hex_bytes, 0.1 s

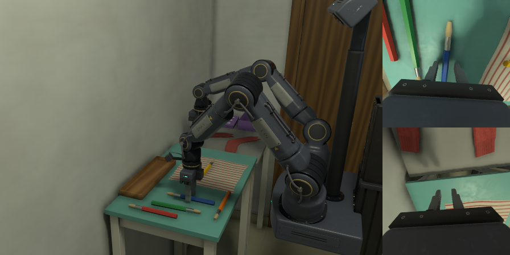R 55 668 1646, 0 100 0, 93 0 -38, 26. L 8 723 1177, 0 100 0, 35 1 94, 40. Base. Camera 744, 1 36 93, 100 -1 0

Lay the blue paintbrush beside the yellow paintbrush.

800800800800800800C3A8068018077F47FF802AFE800800800
